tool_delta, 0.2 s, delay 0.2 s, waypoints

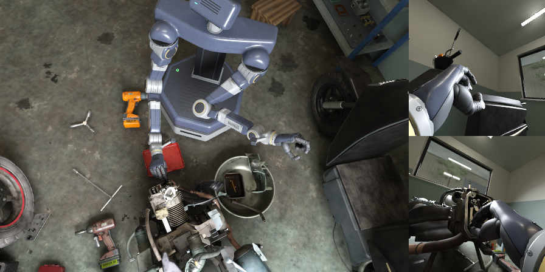R -42 1357 295, 39 42 -82, -17 -84 -52, 3, tips 17 37 124, 24 59 125, 6 52 124, -10 41 57, -22 41 52. L 511 964 315, 57 -4 -82, -40 86 -32, 12, tips 18 -28 106, 17 -66 108, 6 -43 74, -10 -40 66, -22 -39 60. Base. Camera 1641, 10 92 37, 99 -11 0

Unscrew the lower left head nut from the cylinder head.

R502501500500501406497t498511496i499493498m500497498r500501499l500500499 L500500500500499501501t500500500i500500500m500499499r500500500l500500500 B500500500
